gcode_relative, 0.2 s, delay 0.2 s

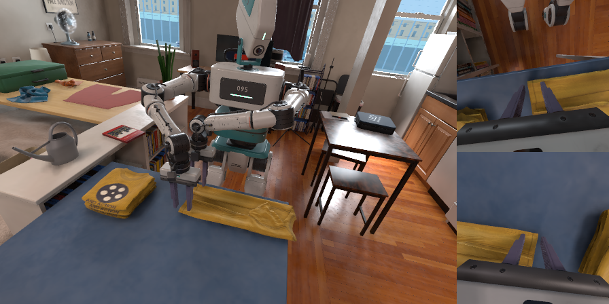R 559 -97 835, 0 4 -100, 1 -100 -4, 42. L 408 -96 834, 7 3 -100, -1 100 3, 42. Base. Camera 1120 174 1442, -84 -18 -51, -26 96 9

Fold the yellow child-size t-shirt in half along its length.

T1 G91 G1 X0.4 Y0.5 Z-7.0 A0.3 B0.0 C-0.1 S42.4
T2 G91 G1 X0.1 Y-0.3 Z-6.2 A0.5 B0.4 C0.5 S42.1
